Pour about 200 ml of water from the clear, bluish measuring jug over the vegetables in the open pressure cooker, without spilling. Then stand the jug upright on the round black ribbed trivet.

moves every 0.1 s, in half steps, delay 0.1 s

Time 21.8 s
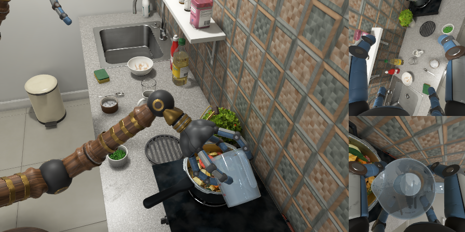C544 R550678383575549455473461412126t500422678i567504679m500568679r436503679e414699384 L413626534571569490476511404195t500610679i610500679m500390679r390500679e305662534

R502482486525500512500
R501484487526500510500
R497480492526500510500
R482466516524500509500
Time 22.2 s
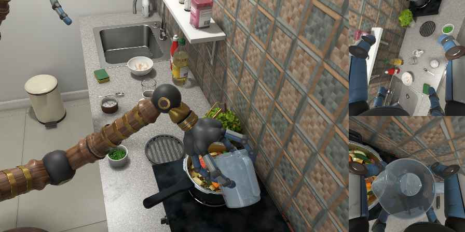C544 R551675381570563467476477406126t500423679i567504679m500568679r436504678e418690387 L413626534571569490476511404195t500610679i610500679m500390679r390500679e305662534

R464452541524500511500
R447452559527500512500
R439460567530502511500
R435470569532502512500
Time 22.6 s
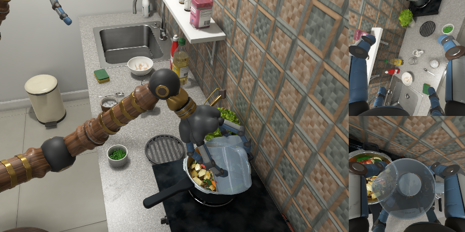C544 R544667390564574481477495403126t500423679i567504679m500568679r436504678e418679393 L413626534571569490476511404195t500610679i610500679m500390679r390500679e305662534

R434480569531500514500
R432490568529500513500e461468537
R432496568529500513500e455474537
R431502570529500513500
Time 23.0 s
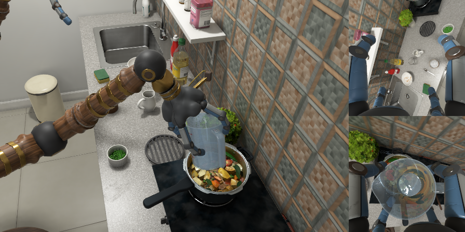C544 R530663407557582500476516404126t500423679i567504679m501568679r436504678e410672401 L413626534571569490476511404195t500610679i610500679m500390679r390500679e305662534

R433508570527500512500
R433516570525500512500
R435522569524500511500
R436528568520500509500
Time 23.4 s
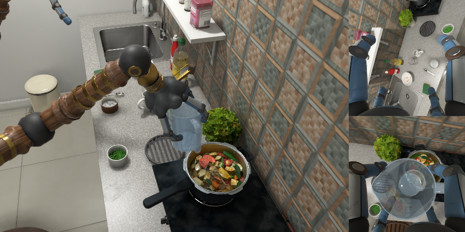C544 R514666424549585518474534410126t500423679i567504679m501568679r436504678e398670408 L413626534571569490476511404195t500610679i610500679m500390679r390500679e305662534

R438534568516500507500
R443540568511500505500
R446548566
R451556564
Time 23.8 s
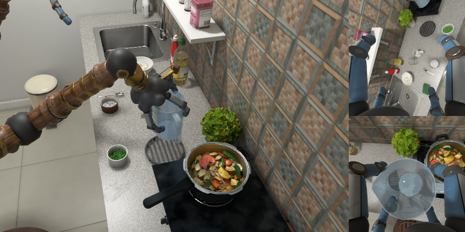C544 R501674441545585529471544415126t500423679i567504679m501568679r436504678e385675411 L413625534571569490476511404195t500610679i610500679m500390679r390500679e305662534

R458564562t499518499i464500490
R470572557e462534496
R478580547e468536492
R491582535
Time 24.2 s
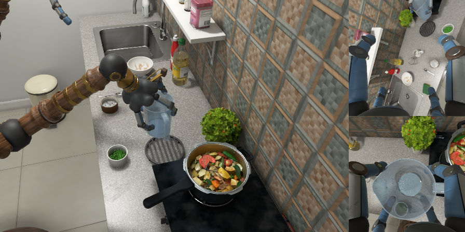C544 R492689455544585529471544415126t500423679i567504678m501568679r436504678e375684411 L413626534571569490476511404195t500610679i610500679m500390679r390500679e305662535

R503582528
R512576517
R518568508
R522560501
